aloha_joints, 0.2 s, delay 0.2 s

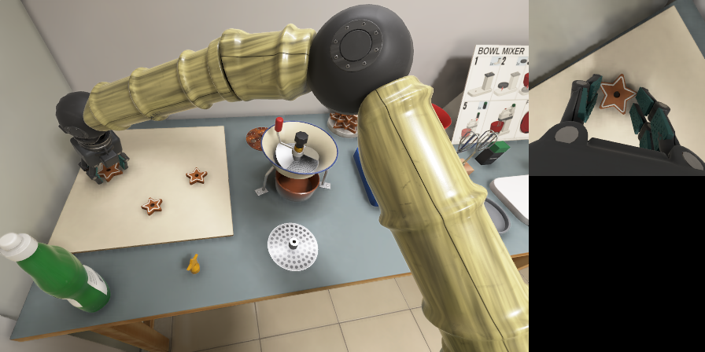R joints 124 0 48 78 121 46 39, 884 177 37, 35 15 -92, 40 -92 0, 59. Torso joints 542. Base. Camera 314 38 555, 55 -35 -76, -45 -89 8
[2.161, 0.008, 0.838, 1.360, 2.119, 0.809, 0.673, 0.53, 0.542, 0.000, 0.000, 0.000]

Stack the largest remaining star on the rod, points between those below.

[2.161, 0.009, 0.838, 1.360, 2.119, 0.810, 0.673, 0.35, 0.542, 0.000, 0.000, 0.000]
